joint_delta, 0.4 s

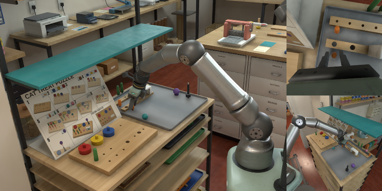R joints 7 39 -30 89 39 43 -45, 619 -279 34, 34 -6 -94, -17 -99 0, 34. Torso joints 438. Base. Camera 192 1165 832, 22 -87 -44, -97 -22 -5

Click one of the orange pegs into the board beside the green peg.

R499500500501500499500466 B500500500
